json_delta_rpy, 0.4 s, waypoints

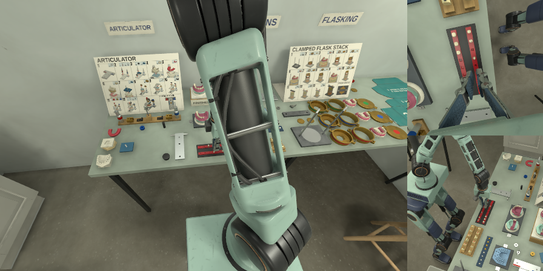R 409 26 54, 1 1 -100, -100 -8 -1, 10. Base. Camera -6 127 674, 61 -7 -79, -11 -99 0

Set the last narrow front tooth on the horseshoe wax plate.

{"arm": {"position": {"x": -3.6, "y": 0.9, "z": -12.6}, "rotation": {"roll": 0.0, "pitch": 0.1, "yaw": -4.7}}, "base": {"forward": -0.1, "left": -0.2, "turn_left": 0.0}}
